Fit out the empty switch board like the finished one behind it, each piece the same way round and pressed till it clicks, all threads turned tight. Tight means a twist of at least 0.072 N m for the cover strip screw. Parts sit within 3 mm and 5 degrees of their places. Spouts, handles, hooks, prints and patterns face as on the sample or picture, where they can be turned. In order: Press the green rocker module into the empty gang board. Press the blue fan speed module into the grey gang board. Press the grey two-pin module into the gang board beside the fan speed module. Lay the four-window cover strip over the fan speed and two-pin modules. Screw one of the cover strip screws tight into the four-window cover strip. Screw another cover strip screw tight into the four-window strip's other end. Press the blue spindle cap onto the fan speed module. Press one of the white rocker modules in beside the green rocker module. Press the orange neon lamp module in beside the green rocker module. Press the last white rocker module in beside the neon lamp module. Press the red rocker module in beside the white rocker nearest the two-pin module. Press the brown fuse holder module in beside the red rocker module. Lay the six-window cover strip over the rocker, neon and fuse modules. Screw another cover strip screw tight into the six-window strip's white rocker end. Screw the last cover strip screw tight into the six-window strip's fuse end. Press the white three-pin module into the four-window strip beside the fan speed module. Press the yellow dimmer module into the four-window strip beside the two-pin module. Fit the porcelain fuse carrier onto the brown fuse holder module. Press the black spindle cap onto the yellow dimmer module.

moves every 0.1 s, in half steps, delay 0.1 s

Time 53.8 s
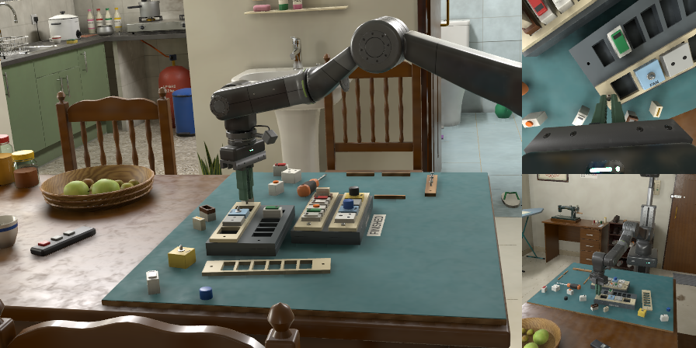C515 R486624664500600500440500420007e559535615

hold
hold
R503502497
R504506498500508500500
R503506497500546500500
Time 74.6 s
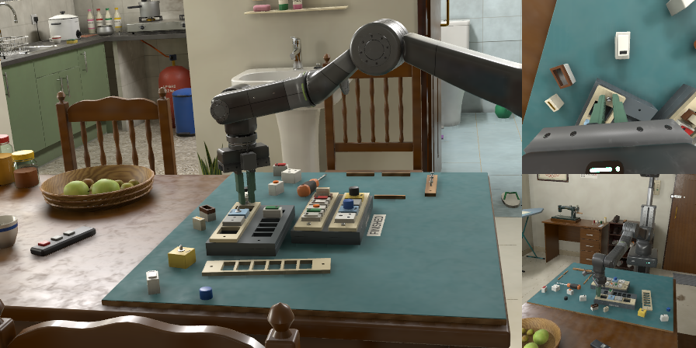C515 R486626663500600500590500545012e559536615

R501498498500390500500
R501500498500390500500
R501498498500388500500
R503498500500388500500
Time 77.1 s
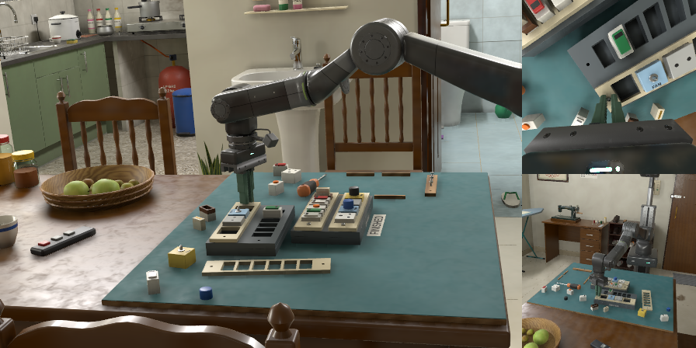C515 R486626664500600499440499420007e559536615

hold
R501500498500524500500
R501500498501568498500
R501500498501600498500
R501500498500610500500
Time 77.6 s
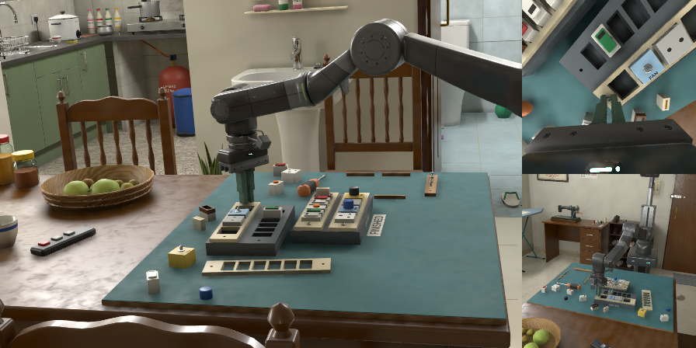C515 R486626664500600500418500443007e559536615

R501500498500612500500
R501500498500612500500
R501500498500612500500
R501500498500612500500
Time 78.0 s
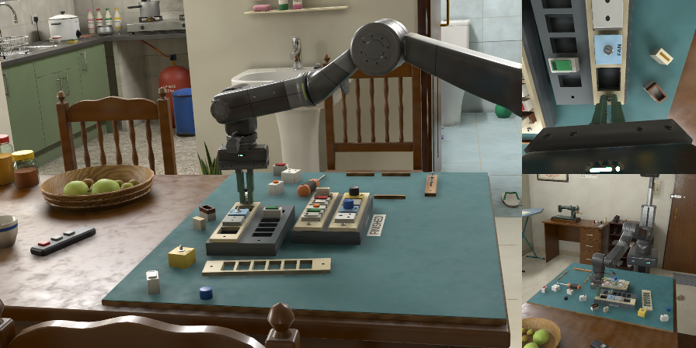C515 R486626664500600500403500523007e559536615

R501500498500612500500
R501500498501612498500
R501500498501610498500
R501500498500610500500
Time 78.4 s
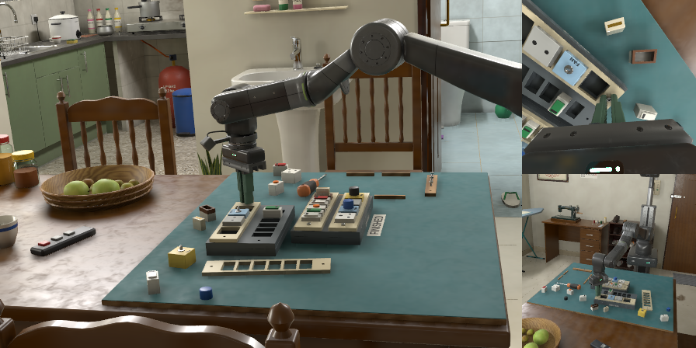C515 R486626664500600500451500587007e559536615

R501498498500612500500
R501498498500612500500
R503498497500612500500
R503498497502612501500
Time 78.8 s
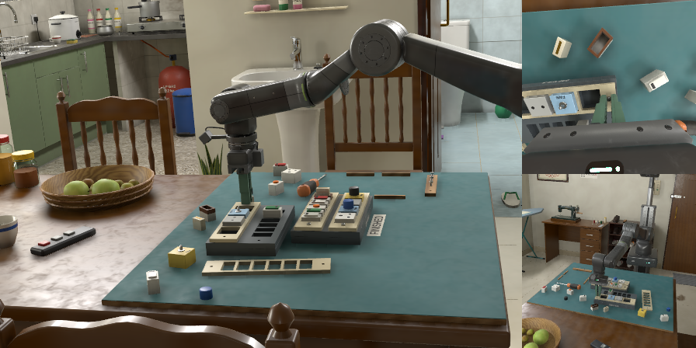C515 R486626664500600500531500595007e559537615

R503498497500610500500
R503498497500610500500
R503498497500612500500
R503498497500612500500
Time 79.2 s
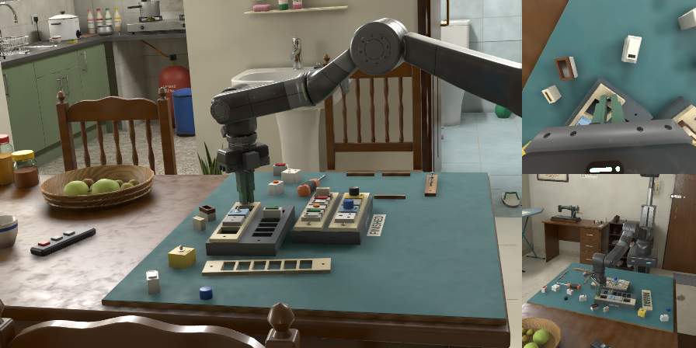C515 R486626664500600500591500541007e559536615

R503498497500612500500
R501498498500612500500
R501498498500610500500
R503498497500610500500
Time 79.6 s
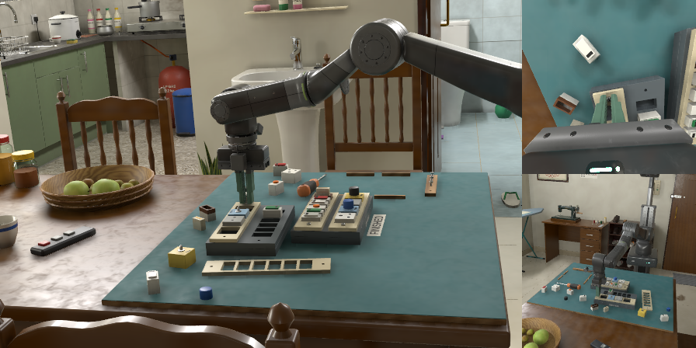C515 R486626664500600500592500461007e559536615

R503498497500612500500
R503498497500612500500
R503498497500612500500
R503498497500612500500
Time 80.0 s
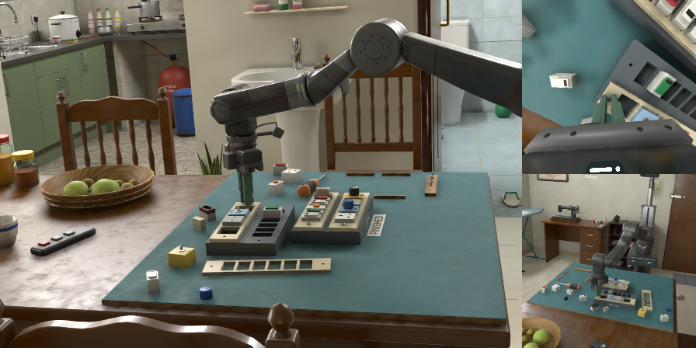C515 R486626664500600500533500406007e559536615

R503498497500586500500
R501498498500542500500
hold
hold
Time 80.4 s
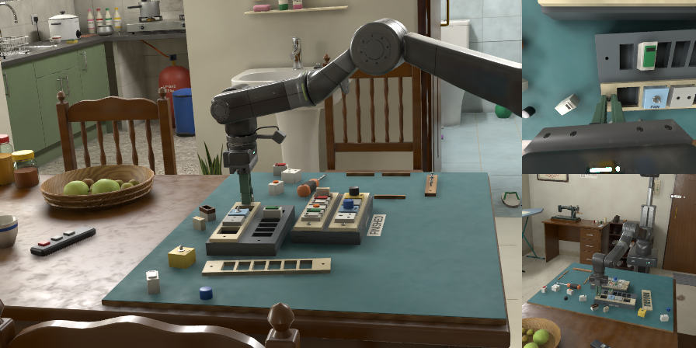C515 R486626664500600500484500401007e559536615

R503498497500500500510
R503498497500500500505
hold
hold
R501498498500492500500
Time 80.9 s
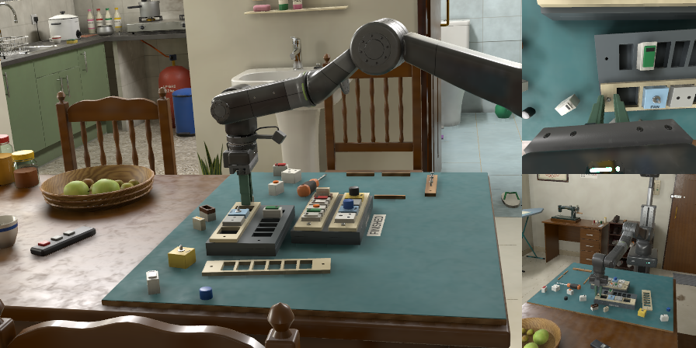C515 R486626663500600500484500401012e559536615

R501498498500456500500
R501498498500418500500
R501498498500398500500
R501498498500394500500
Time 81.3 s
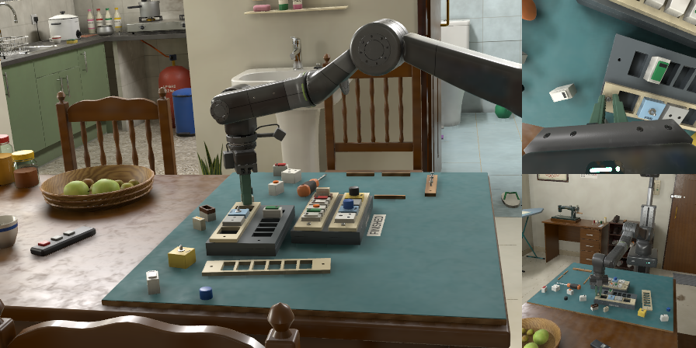C515 R486626663500600500525500403012e559536615

R503498500500394500500
R503498500499394502500
R501498498499394502500
R501498498500394500500
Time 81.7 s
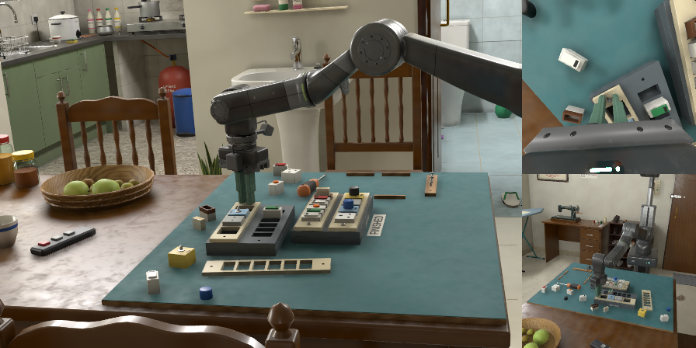C515 R486626664500600500586500449012e559536615

R503498497500394500500
R503498497500394500500
R501496498502394501500
R501498498500394500500
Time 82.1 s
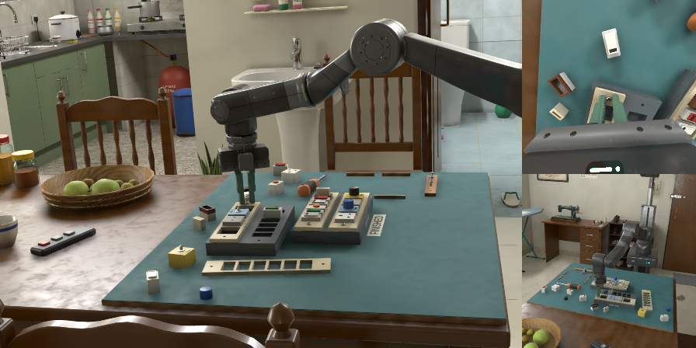C515 R486626663500600500597500526012e559536615

R501498498500394500500
R501498498500394500500
R501496498500394500500
R501498498500394500500
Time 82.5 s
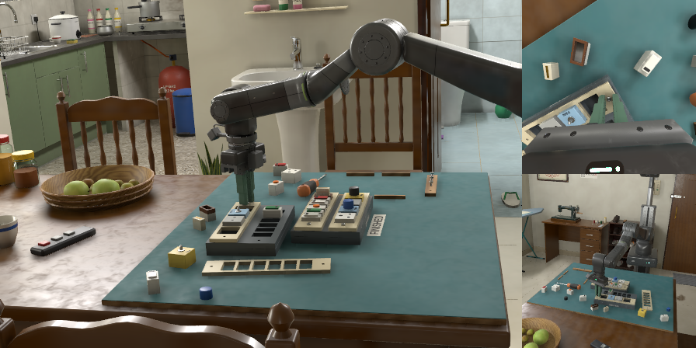C515 R486626663500600500550500587012e559536615

R501500498500394500500
R504498498500394500500
R504498498500394500500
R501498498499394502500
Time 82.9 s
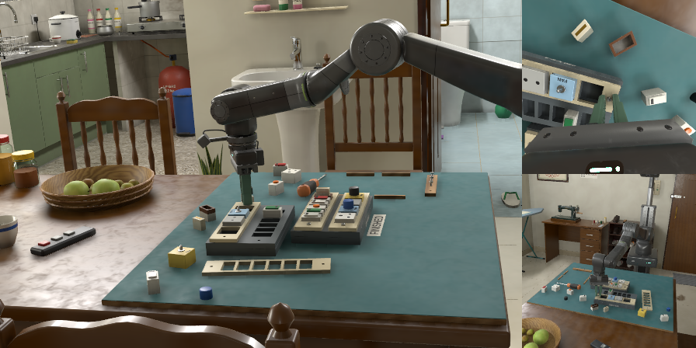C515 R486626663500600500473500596012e559536615

R501498498499394502500
R501498498502402501500
R501498498502438501500
hold
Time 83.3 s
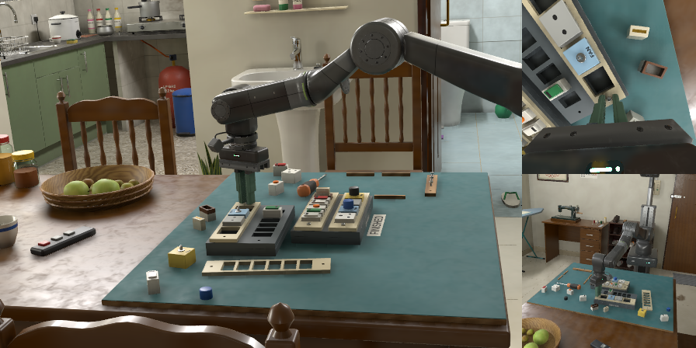C515 R486626663500600500416500554012e559536615

hold
R501496498500500500500
hold
R501498498500500500488
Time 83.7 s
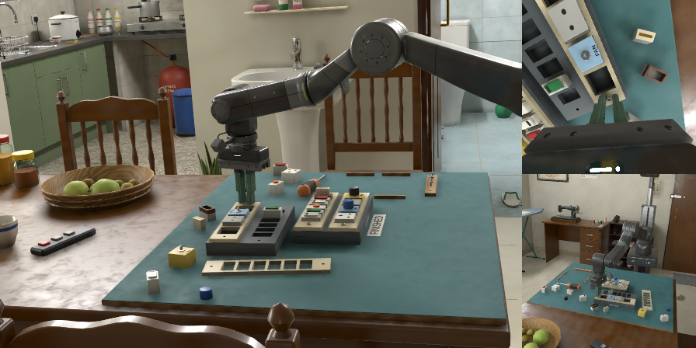C515 R486626664500600500414500551012e559536615

hold
R503500497
hold
R501500498500508500500
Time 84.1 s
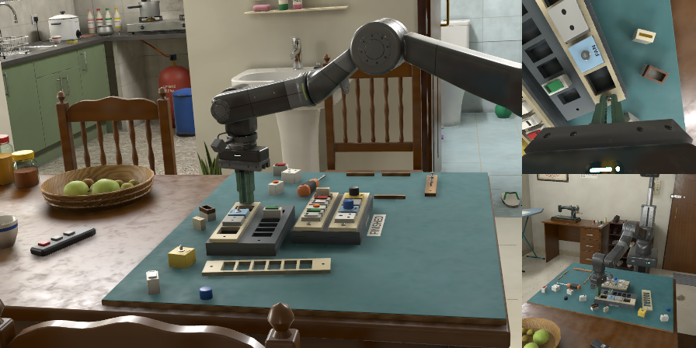C515 R486626664500600500414500551007e559536615

R501500498500544500500
R501500498500584500500
R501500498500602500500
R501500498500604500500
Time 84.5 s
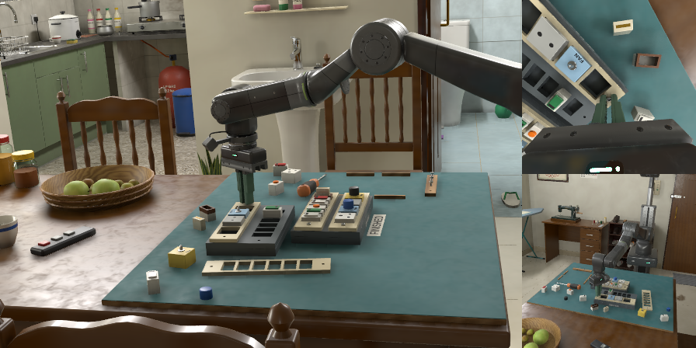C515 R486626664500600500442500581007e559536615

R501500498500606500500
R501500498500606500500
R501500498500606500500
R503498497500606500500
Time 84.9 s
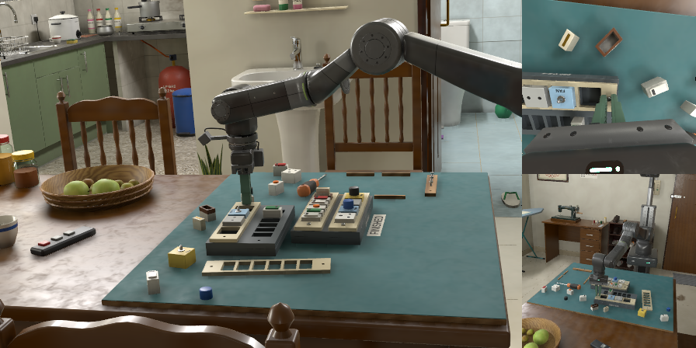C515 R486626664500600500516500599007e559536615

R503498497500606500500
R503498497498606499500
R501498498498606499500
R501498498500606500500
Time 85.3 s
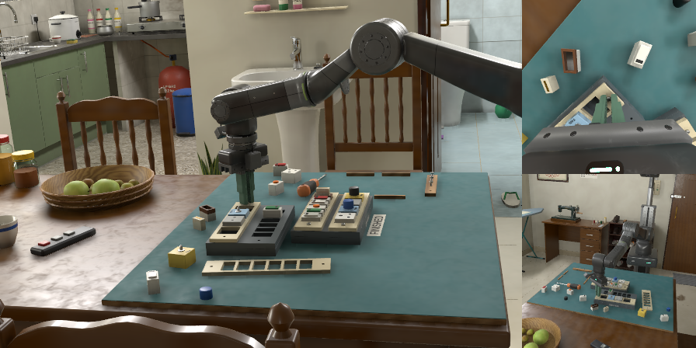C515 R486626664500600500581500558007e559536615

R501498498500606500500
R503498497500606500500
R501498498500606500500
R501498498500606500500
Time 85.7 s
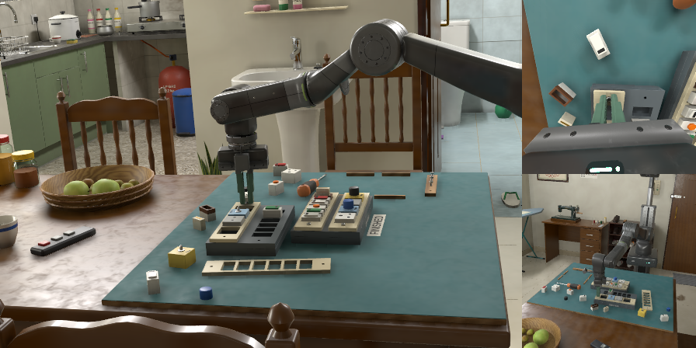C515 R486626663500600500599500483007e559536615

R503498500500606500500
R503498500501608498500
R503498497501608498500
R503498497500606500500
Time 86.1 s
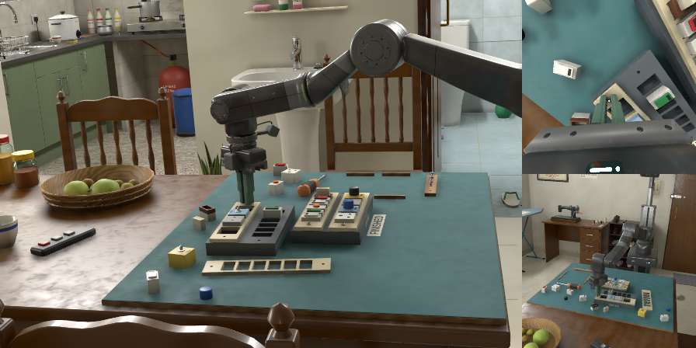C515 R486626664501600500557499418007e559537615

R501498498500606500500
R501498498500600500500
R501498498502564501500
hold
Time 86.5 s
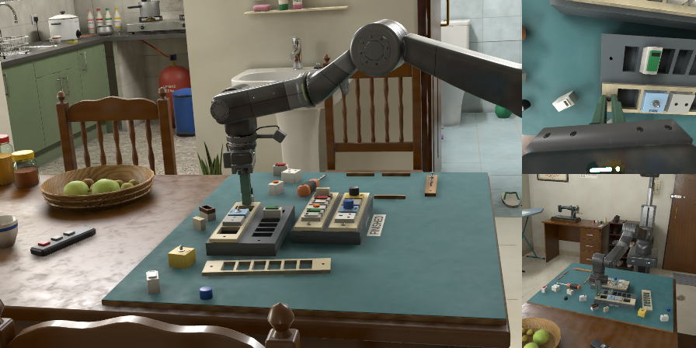C515 R486626664500600499488499401007e559537615

R503498497500504500500
hold
R503498497500500500510
R501498498500500500506
hold
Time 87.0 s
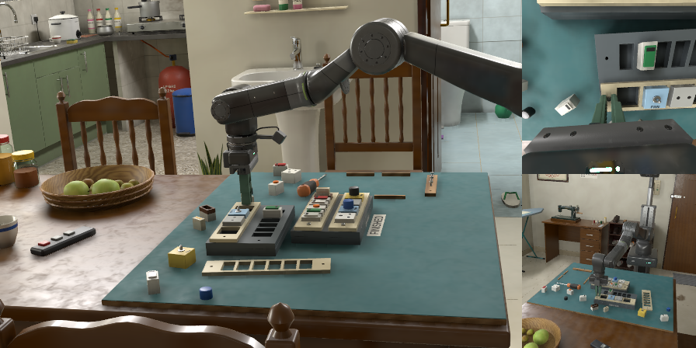C515 R486626664500600500484500401007e559536615

hold
hold
hold
hold
